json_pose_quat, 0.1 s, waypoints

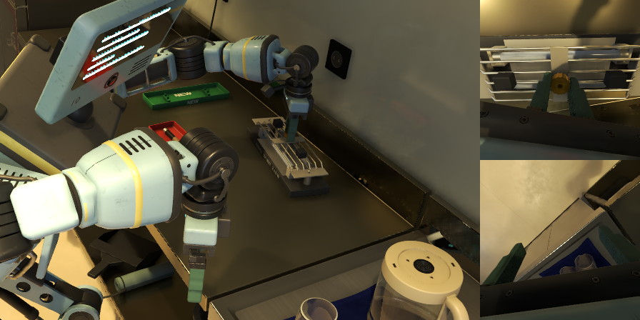R 424 -338 211, 0 0 -100, 0 100 0, 110. L 647 351 89, 0 0 -100, -8 100 0, 25. Base. Camera 415 -1079 881, 6 85 -53, 99 -1 11
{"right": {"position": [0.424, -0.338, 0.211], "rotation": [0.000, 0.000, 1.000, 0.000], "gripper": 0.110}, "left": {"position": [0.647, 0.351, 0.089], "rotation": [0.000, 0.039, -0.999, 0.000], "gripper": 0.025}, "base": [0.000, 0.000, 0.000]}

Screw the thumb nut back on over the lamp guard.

{"left": {"position": [0.647, 0.350, 0.088], "rotation": [0.000, 0.092, -0.996, 0.000], "gripper": 0.019}}
